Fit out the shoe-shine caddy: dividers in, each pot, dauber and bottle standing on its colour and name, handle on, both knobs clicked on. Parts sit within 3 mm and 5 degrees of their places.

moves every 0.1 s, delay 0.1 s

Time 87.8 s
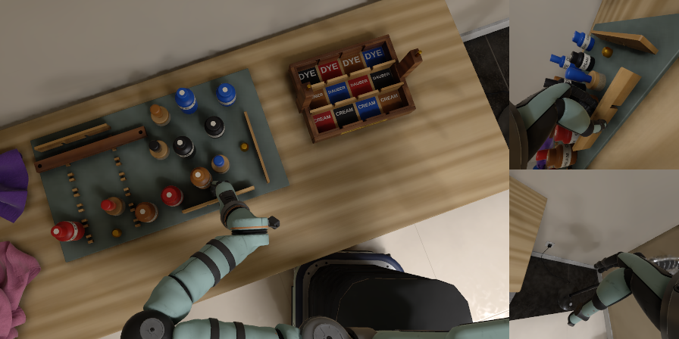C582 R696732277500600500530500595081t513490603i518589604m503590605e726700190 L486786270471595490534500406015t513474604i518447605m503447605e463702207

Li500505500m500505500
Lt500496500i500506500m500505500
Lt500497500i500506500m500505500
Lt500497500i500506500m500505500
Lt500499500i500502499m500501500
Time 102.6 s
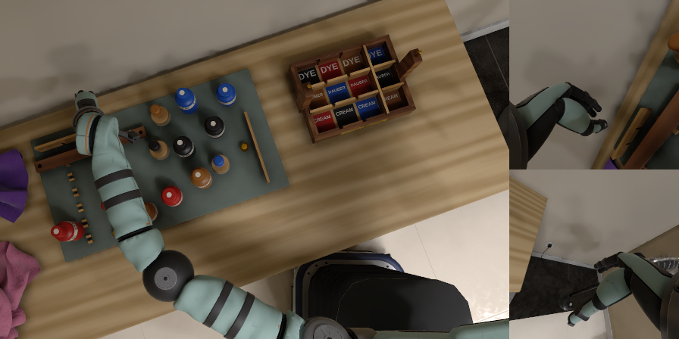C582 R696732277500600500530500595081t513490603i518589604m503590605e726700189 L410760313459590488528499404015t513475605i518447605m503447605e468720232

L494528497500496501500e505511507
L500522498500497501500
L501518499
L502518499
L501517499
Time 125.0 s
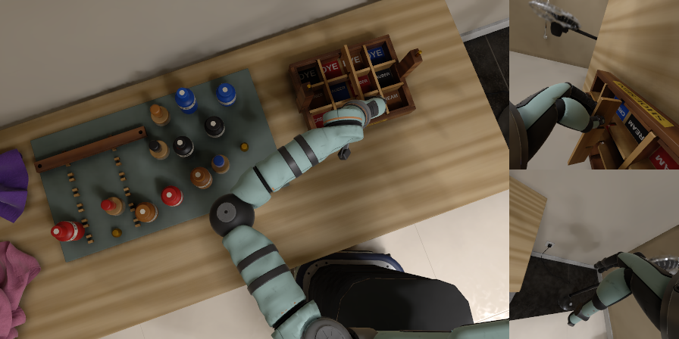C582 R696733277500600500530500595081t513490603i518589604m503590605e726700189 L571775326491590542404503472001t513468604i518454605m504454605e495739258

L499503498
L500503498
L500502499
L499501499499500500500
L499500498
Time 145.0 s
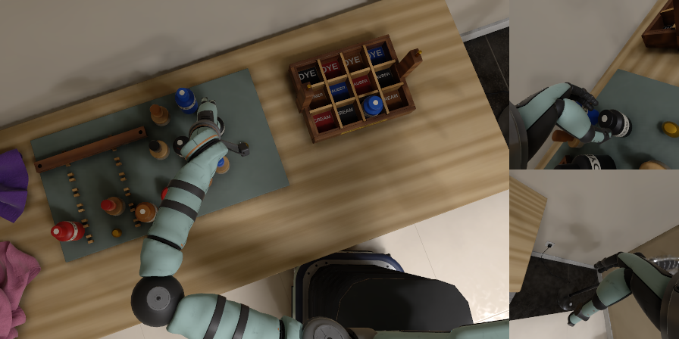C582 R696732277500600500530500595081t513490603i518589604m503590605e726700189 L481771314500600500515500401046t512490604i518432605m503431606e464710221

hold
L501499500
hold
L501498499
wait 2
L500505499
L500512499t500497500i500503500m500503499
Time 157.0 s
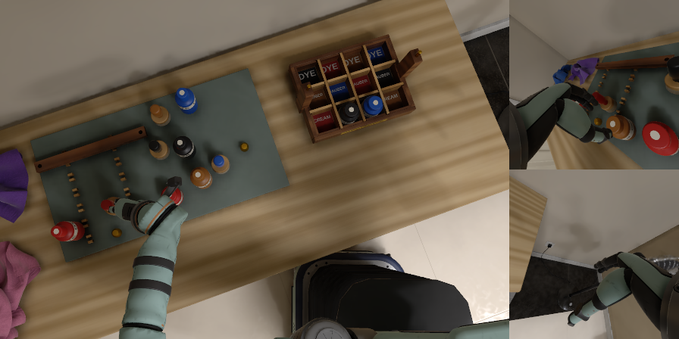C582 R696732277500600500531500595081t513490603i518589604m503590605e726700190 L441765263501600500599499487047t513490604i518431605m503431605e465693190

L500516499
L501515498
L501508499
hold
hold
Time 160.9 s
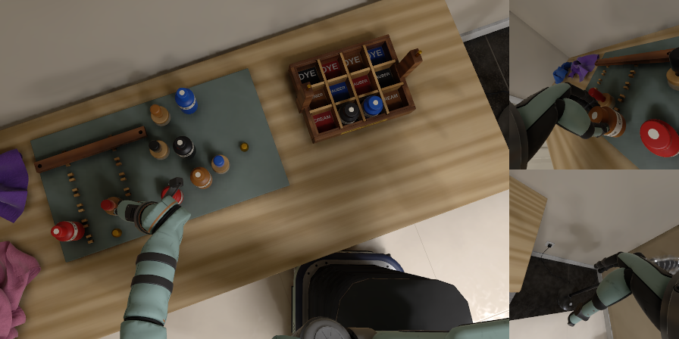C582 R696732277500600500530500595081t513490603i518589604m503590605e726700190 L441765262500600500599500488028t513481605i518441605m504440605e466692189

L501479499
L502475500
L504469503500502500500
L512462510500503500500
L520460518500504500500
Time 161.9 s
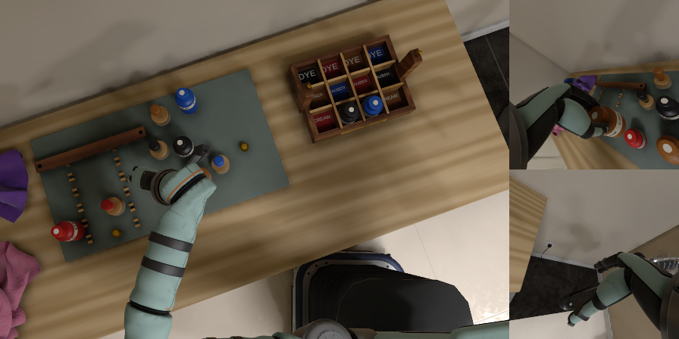C582 R696733277500600500531500595081t513490603i518589604m503590605e726700190 L460738281500600500597500477028t513481605i518441605m504440605e464696204

L539493536501506500500
L539493536501506500500
L539494536501507500500e514506546
L540493537501507500500e517505544
L540492536501507500500
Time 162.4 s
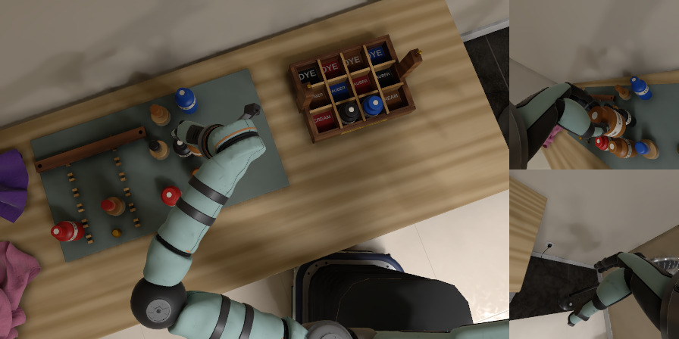C582 R696733277500600500531500595081t513490603i518589604m503590605e726700190 L481735302500600500594501465028t513481605i518441605m504440605e470701230

L539494536500507499500
L539494535500508499500
L540493534501508500500
L541493533502508500500
L543493530501508500500
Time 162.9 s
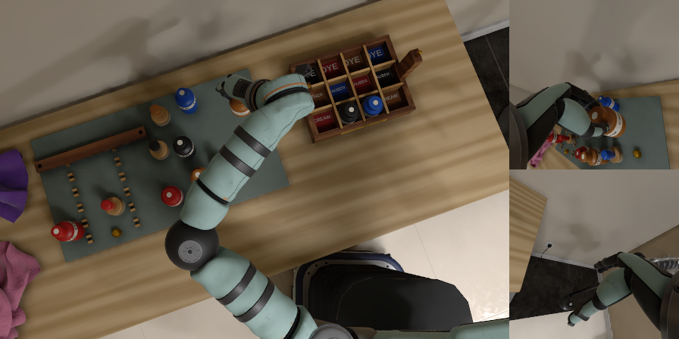C582 R696733277500600500531500595081t513490603i518589604m503590605e726700189 L504732322500600500588500452028t513481605i518441605m504440605e485703251

L546493527501507500500
L548493523501507500500
L549493518501508499500
L550493514501508499500
L552493510501507500500
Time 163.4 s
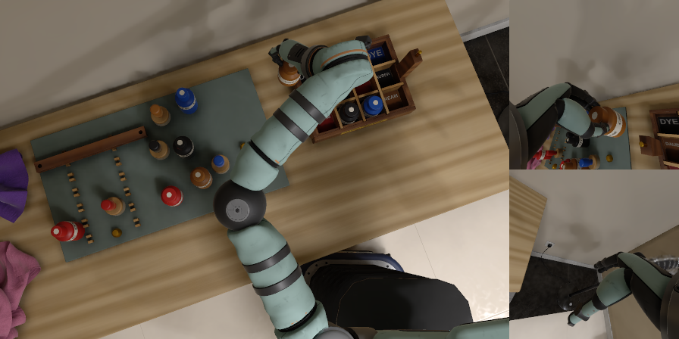C582 R696733277500600500531500595081t513490603i518589604m503590605e726700189 L530729336501600500580500440028t513481605i518441605m504440605e506702265

L553493505501507500500e539500514
L553493500501507500500e537501511
L552494496501507499500
L552494493501506499500
L552494491501506500500
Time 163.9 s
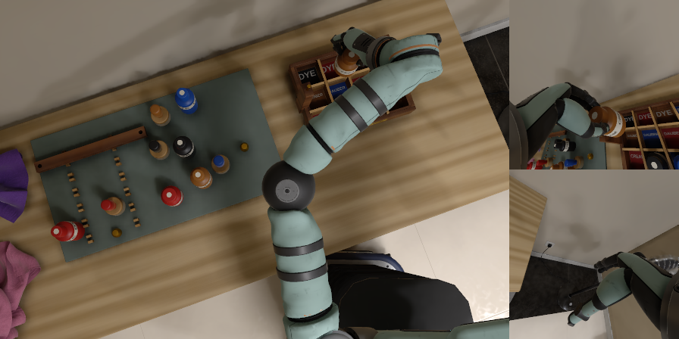C582 R696733277500600500531500595081t513490603i518589604m503590605e726700189 L560726338501600501572500430028t513481605i518441605m504440605e526700270

L552497491500506500500
L550506491500505499500
L546516492500505499500
L535528493501504499500
L523538495501504499500
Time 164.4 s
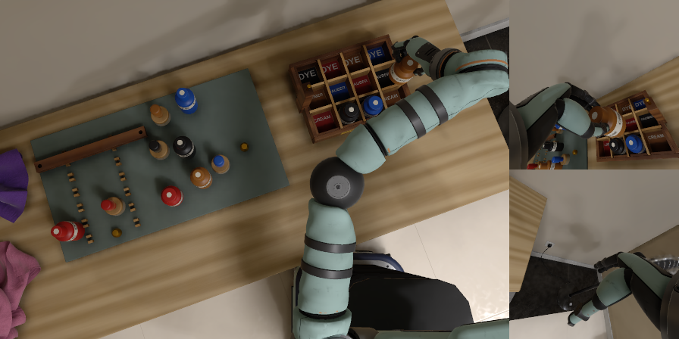C582 R697733277500600500531500595081t513490603i518589604m503590605e726700189 L588731334501600501565500424028t513481605i518441605m504440605e544703271

L511535497
L503527497500502500500
L500522498
L499521498
L499527498
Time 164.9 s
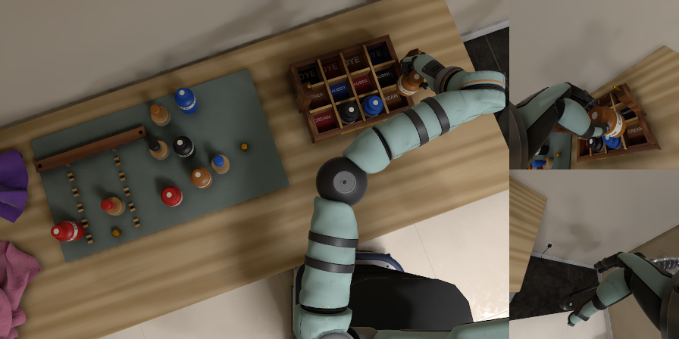C582 R696733277500600500530500595081t513490603i518589604m503590605e726700189 L593748333501600501562501421028t513481605i518441605m504440605e544712272

L498534498
L498531499
L499521499
L499510498
hold
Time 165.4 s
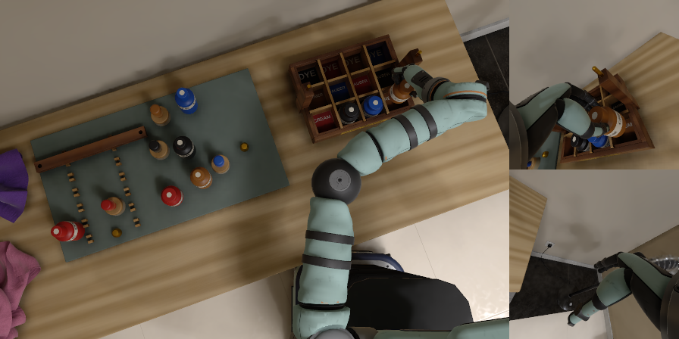C582 R696733277500600500531500595081t513490603i518589604m503590605e726700189 L593764333501600501562500421028t513481605i518441605m504440605e543720273

hold
hold
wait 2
L498498498
hold
Li500505499m499502500
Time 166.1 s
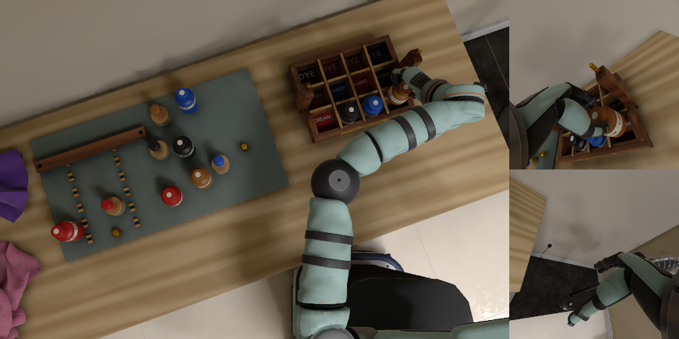C582 R696733277500600500530500595081t513490603i518589604m503590605e726700189 L593764333501600501562501421028t513481605i518441605m504440605e543720273

L498497499
hold
hold
L500503497
L500508496499501501500
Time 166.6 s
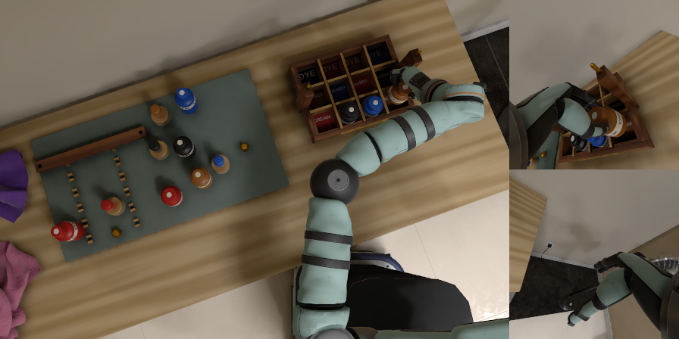C582 R696733277500600500530500595081t513490603i518589604m503590605e726700189 L592764333501600501562501421028t513481605i518441605m503440606e543720273

L500512497
L499516498500500500500
L499518499
L499518499
L499514498
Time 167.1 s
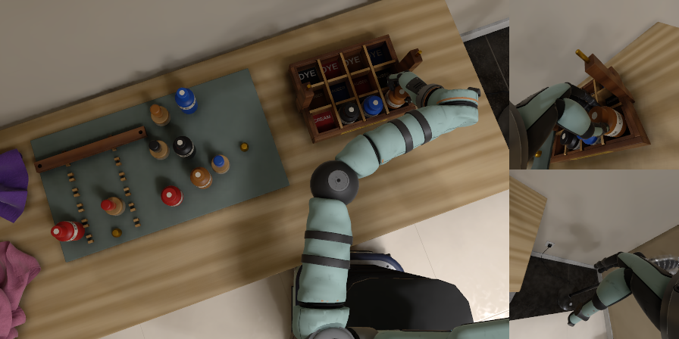C582 R696733277500600500531500595081t513490603i518589604m503590605e726700189 L593773332500600500561500421028t513481605i518441605m503440606e544725272

L499509498t500495499i500504499
Lt500498500i500501500m500501500
Lt500501500i500499500m500499500
Lt500501500i500498500m500498500
L499499499t500502500i500498500m500497500
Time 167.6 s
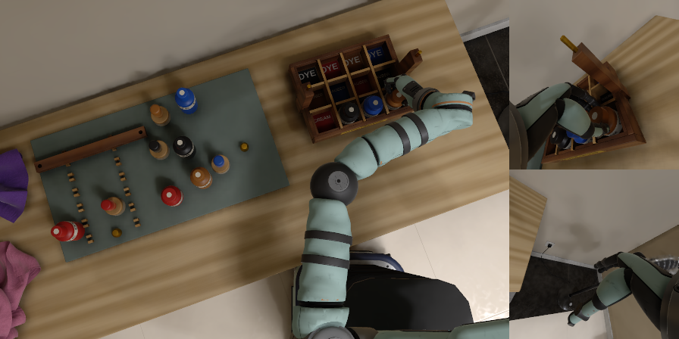C582 R696733277500600500531500595081t513490603i518589604m503590605e726700189 L593777332500600501561501421031t513483605i518440605m503439606e544727272

Lt500502500i500497500m500497500
Lt500505500i500495500m500495500
Lt500507500i500494500m500494500
Lt500505500
Li499497500m501498500
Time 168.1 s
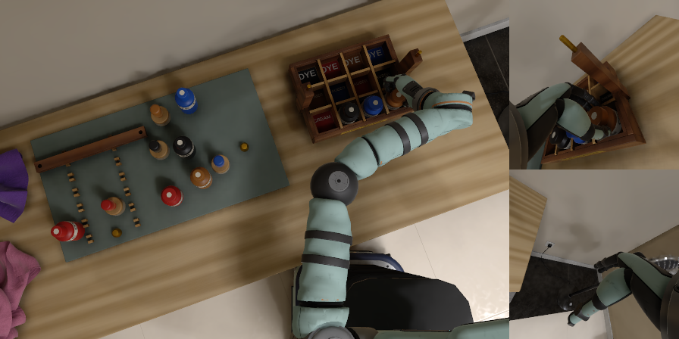C582 R696733277500600500530500595081t513490603i518589604m503590605e726700189 L593777332500600501561500421043t513489605i518433605m502432606e544727272

hold
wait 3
L499488498
L499478498
L499477499
L498479498t500501500i500499500m500499500
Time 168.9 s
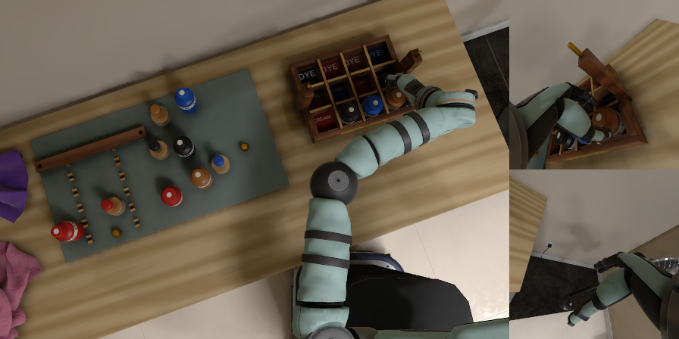C582 R696733277500600500530500595081t513490603i518589604m503590605e726700189 L593772332500600501561501421045t513489605i517432605m503432606e543724272

L493476496500499500500
L487472494
L474474488500498500500
L462478482500497500500
L454482479500497500500
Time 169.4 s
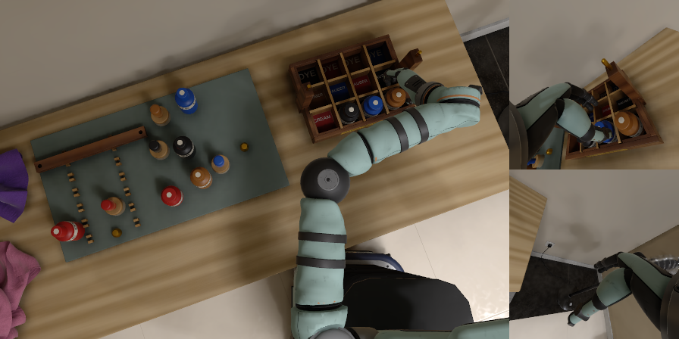C582 R697733277499600500530500595081t513490603i518589604m503590605e726700189 L585759329500600501563501422047t513490605i517431605m503431606e531716273

L450486478499497500500
L449489477499496500500
L450489477499496500500e454491485
L450490477499496500500e457492482
L449493477499496501500e457492478
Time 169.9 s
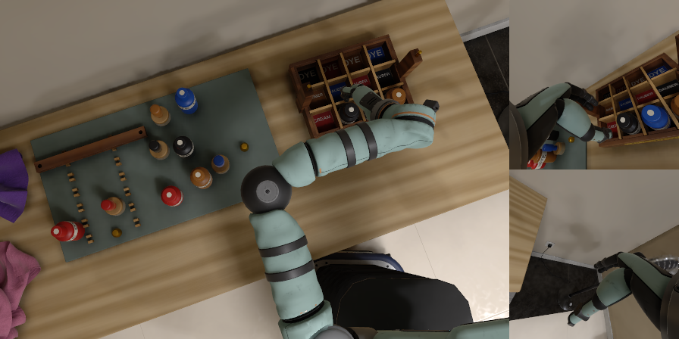C582 R696733277500600500530500595081t513490603i518589604m503590605e726700189 L558752317501600502567501426047t513490605i517431605m503431606e503709265

L449494477499495501500e459494475
L449495477499495500500
L448496477499495500500
L448498477499495500500
L449499477499495500500
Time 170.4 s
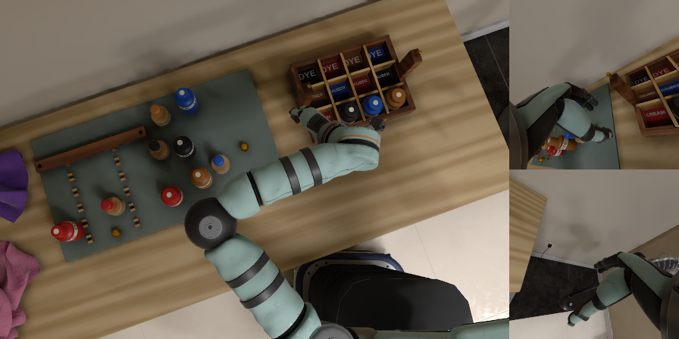C582 R696733277500600500530500595081t513490603i518589604m503590605e726700189 L530750305500600501574501432047t513490605i517431605m503431606e481706247

L449500477499495501500
L449501478499495501500
L449502477499495500500
L450502477500496500500
L450502477500496500500
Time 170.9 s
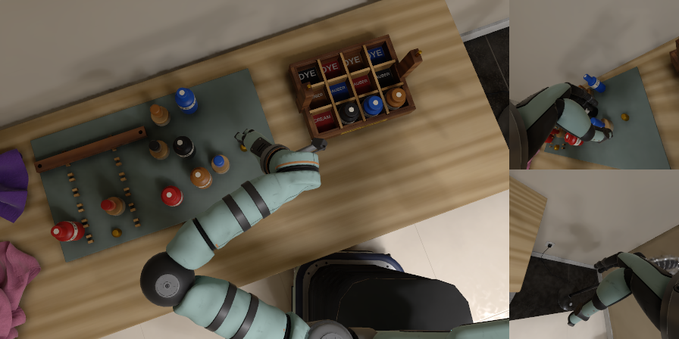C582 R696733277500600500530500595081t513490603i518589604m503590605e726700189 L502751292500600501579500439047t513490605i517431605m503431606e466702222

L450502477499496500500
L450502478499496501500
L450502478500496501500
L451502477500496500500
L452504478500497500500
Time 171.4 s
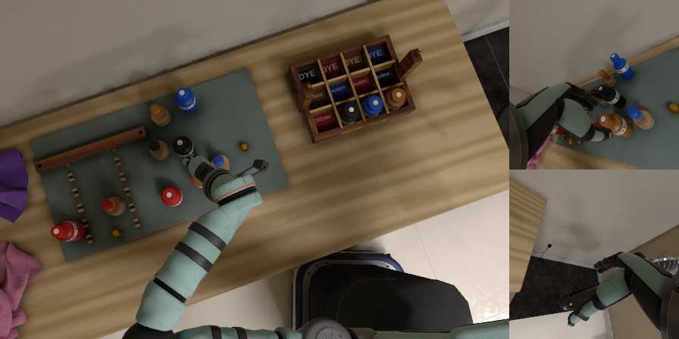C582 R696732277500600500530500595081t513490603i518589604m503590605e726700190 L475753280500600500583500445047t513490605i517431605m503431606e465693197

L455509480500497500500
L467519484500497500500
L479526490
L489524495500499501500
L497519498
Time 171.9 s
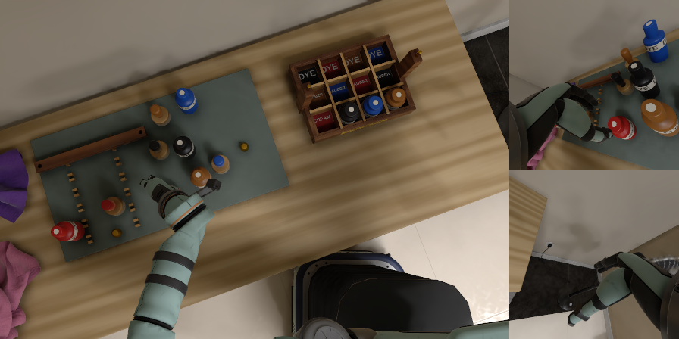C582 R696732277500600500531500595081t513490603i518589604m503590605e726700190 L456763272501600500586500448047t513490605i517431605m503431606e466691191

L500517499
L501515499
L501508499
hold
hold
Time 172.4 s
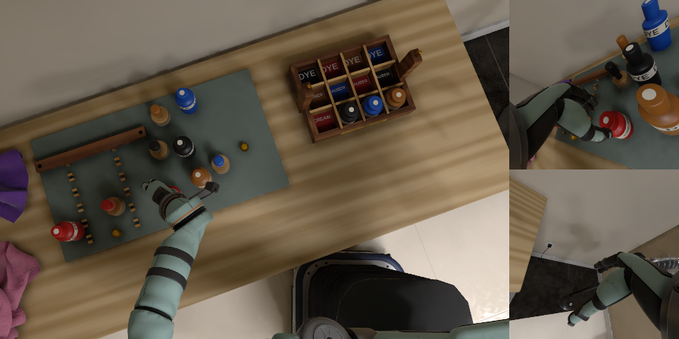C582 R696732277500600500530500595081t513490603i518589604m503590605e726700190 L456771272500600500586500449047t513490605i517431605m503431606e465692194

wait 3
L501499499
hold
L501499499
hold
hold
L500505499
L500512499t500497500i500503500m500503500
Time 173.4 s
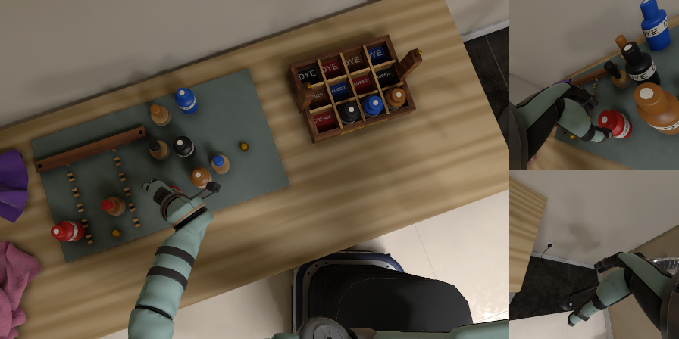C582 R696732277500600500530500595081t513490603i518589604m503590605e726700190 L456772272500600500586500449047t513490605i517431605m503431606e465693194

L500515499i500502500m500502499
L500513499501499500500t500492499i500505500m500503499
L501507499t500499500i500501500
Li500501500m500501500
Lt500502500
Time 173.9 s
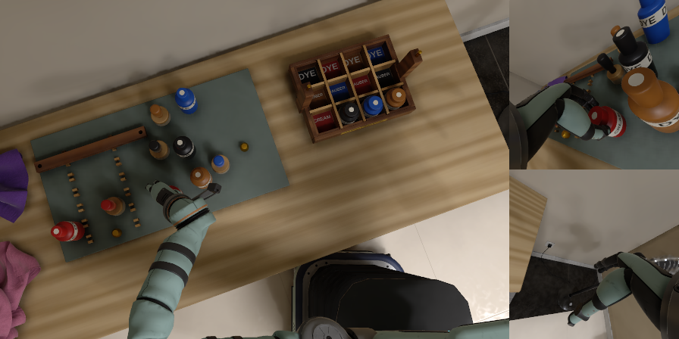C582 R696732277500600500530500595081t513490603i518589604m503590605e726700190 L457778272500600501586500450040t513487605i517435605m503434605e464695197

L500498499t500497500i500503500m500502500
Lt500495500i500505500m500505500
Lt500495500i500505500
Lt500495500i500506500m500505500
Lt500495500i500506500m500505500
Lt500500499i500501500m500505500
Lt500496499i500503499m500500499
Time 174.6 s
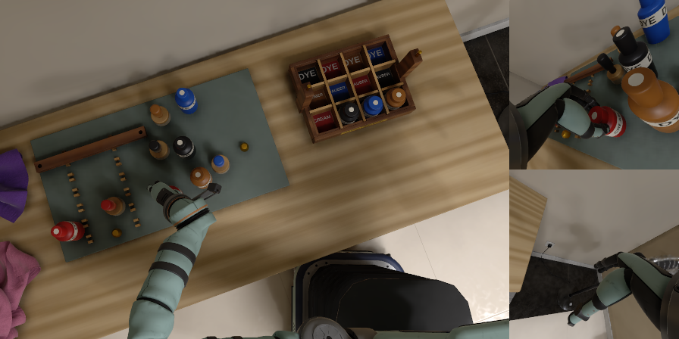C582 R696732277500600500530500595081t513490603i518589604m503590605e726700190 L457778272500600501586500450030t513483605i517441606m503441605e464695197

Lt501491498i500505498m500500499
L500497499i500505499
L500488499m500501500
L500478499m500502500
L501476499t500493499
L501478499i500506499
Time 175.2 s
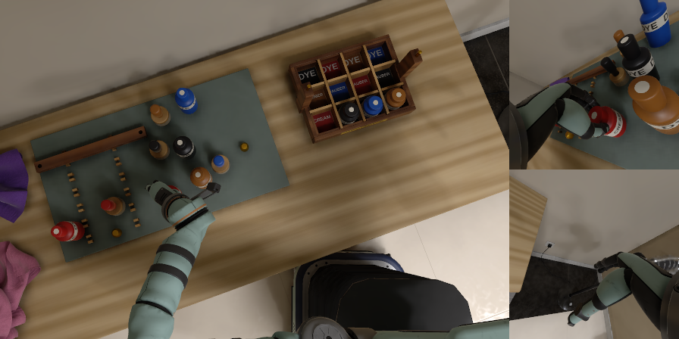C582 R696732277500600500530500595081t513490603i518589604m503590605e726700190 L456772272500600501586500450028t513481604i518441606m503440605e465692194

L500486499t501492498
hold
hold
Lt501492499
hold
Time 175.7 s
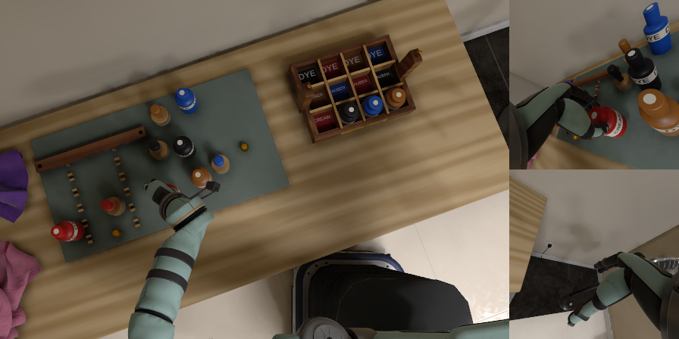C582 R696732277500600500531500595081t513490603i518589604m503590605e726700190 L456768272500600501586500450028t513481604i518441606m503440605e466691193

hold
L500488499
L500478499e501499492
L501477499
L501479499500501500500
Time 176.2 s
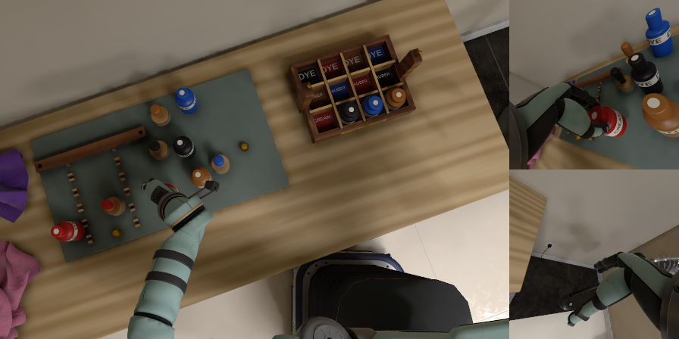C582 R696733277500600500530500595081t513490603i518589604m503590605e726700190 L456762272500600501586500450028t513481605i518441606m503440605e466691190

L502475500500502500500
L505469502500503500500
L514464506500505500500
L525463511500507500500
L537473516500508500500
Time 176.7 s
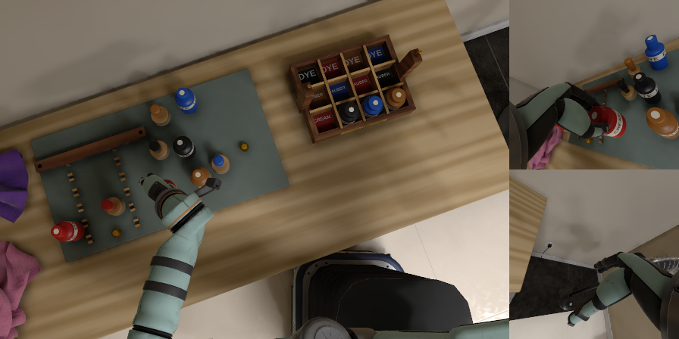C582 R696732277500600500531500595081t513490603i518589604m503590605e726700190 L461747274500600501583501444028t513481605i518441606m503440605e467689188

L545485521500509500500
L548494523500510501500
L548499523501511500500
L548501523501511500500
L549501522500512500500
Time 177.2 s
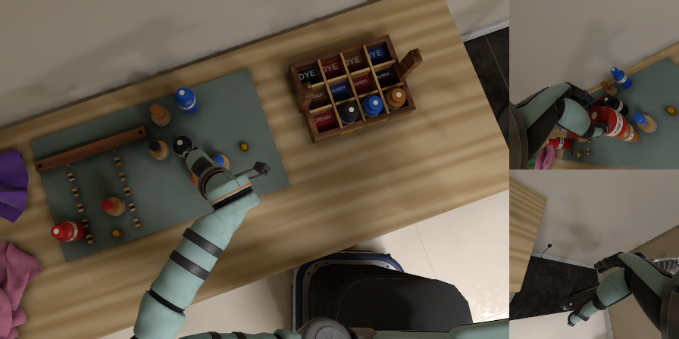C582 R696733277500600500530500595081t513490603i518589604m503590605e726700190 L486742287499600501571501430028t513481605i518441606m503440605e464697207

L550501522500512500500e506515547
L549501523501512500500e510515547
L549500523501512500500e514514546
L549501522501512500500e517515546
L549501523501512500500e521515544
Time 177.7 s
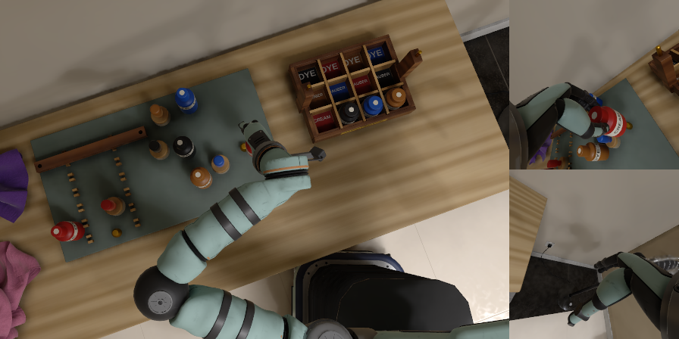C582 R696733277500600500531500595081t513490603i518589604m503590605e726700190 L513743300498600501553502415028t513481605i518441606m503440605e470705233

L548501523501511500500e525512542
L548501522501510500500
L548501521501510500500
L544507520500509500500
L538514518500507499500
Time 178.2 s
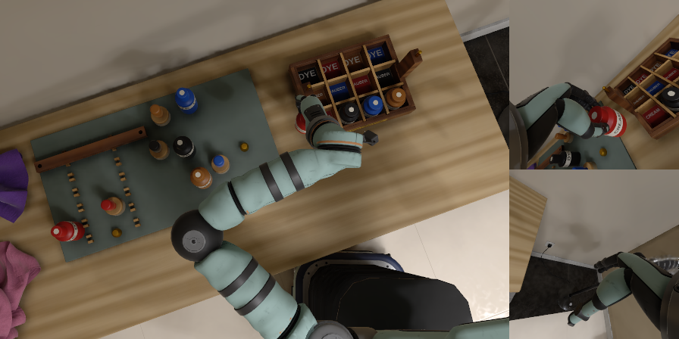C582 R696733277500600500531500595081t513490603i518589604m503590605e726700190 L540745313498600502535503406028t513481605i518441606m503440605e486711254

L526523512501506499500
L513528506501504500500
L504524502501502500500m501503499
L500518499501501499500
L498516498
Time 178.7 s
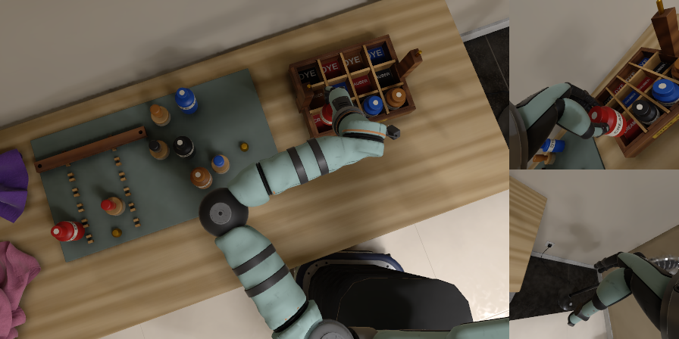C582 R696733277500600500530500595081t513490603i518589604m503590605e726700189 L551758318498600502528503404028t513481605i518441606m504440605e491720259

L499516499
L499510499
L499502499
hold
hold
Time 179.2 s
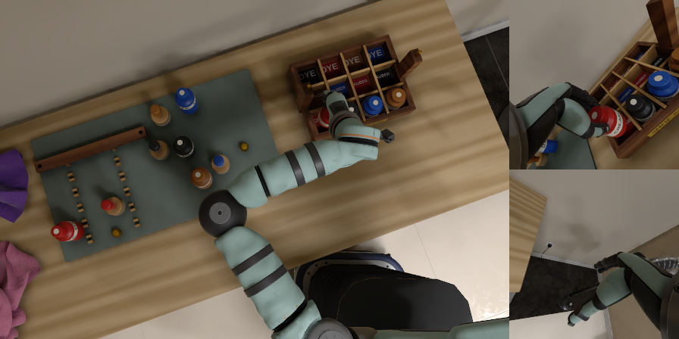C582 R696733277500600500530500595081t513490603i518589604m503590605e726700189 L550763318498600503528503404028t513481605i518441606m504440605e491723258

hold
hold
hold
L498498498
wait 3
L500503500499500500500
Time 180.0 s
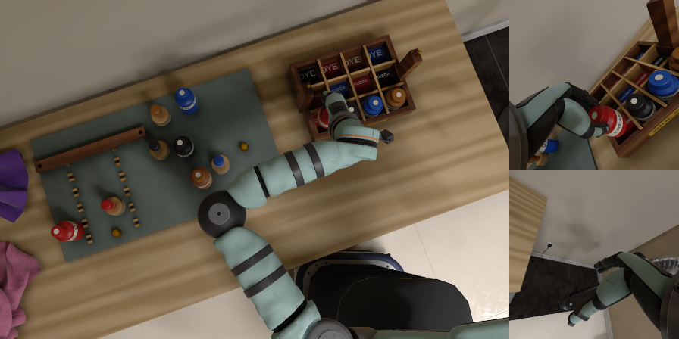C582 R696733277500600500530500595081t513490603i518589604m503590605e726700189 L550763318498600503528503404028t513481605i518441606m504440605e491723258

L500508501499501499500
L499513500
L499515499500500499500t502492498i499507498
L499519499
L500520499
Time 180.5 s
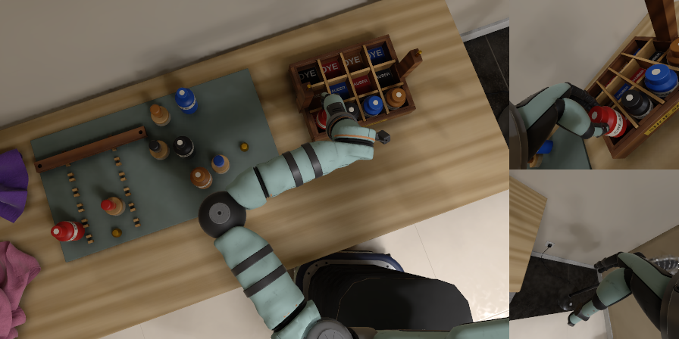C582 R696733277500600500530500595081t513490603i518589604m503590605e726700189 L550770318500600502527502404028t513481605i518441605m504440605e491727258

L499516499
L499510499t500494499i499504499m500501499
Lt500498500i500501500m500501500
L500500499t500501500i500499500m500499500
Lt500501500i500499500m500499500
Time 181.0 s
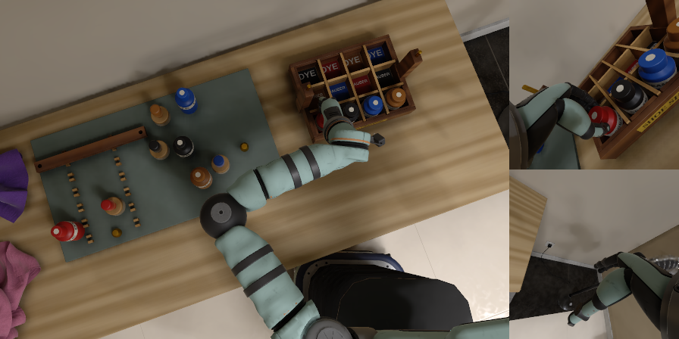C582 R696733277500600500530500595081t513490603i518589604m503590605e726700189 L550777318500600502527502404029t514482605i518441605m504440605e491731257

Lt500502500i500498500m500498500
Lt500502500i500498500m500497500
Lt500506500i500494500m500494500
Li500493500m500494500
Lt499505500
Lt499502500
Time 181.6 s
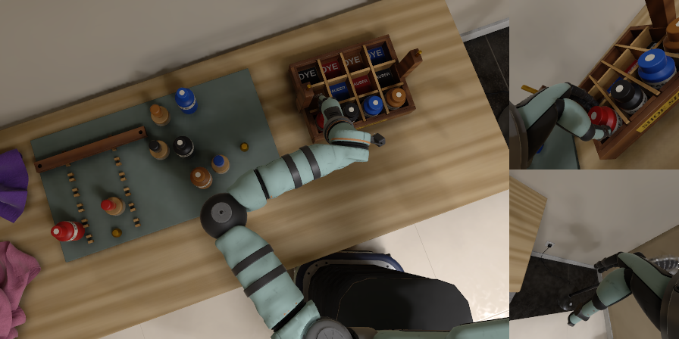C582 R696733277500600500530500595081t513490603i518589604m503590605e726700189 L550777318500600502527502404042t514488605i518434605m504434605e491731257

Lm499499500
hold
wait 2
L499488499
L499477499
L500472498
